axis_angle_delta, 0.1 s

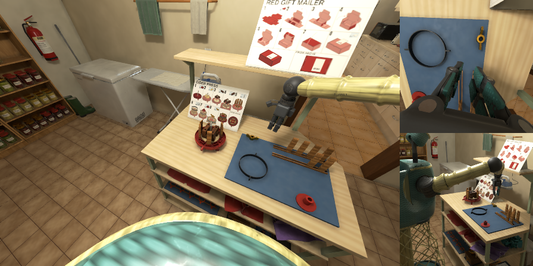R 814 -164 204, -1 1 -100, 93 -37 -1, 25. Base. Camera 128 28 712, 68 25 -69, 34 -94 0

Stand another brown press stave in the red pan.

position: 1.1 -5.2 -0.3; rotation: -0.09 -0.03 1.00 5.0
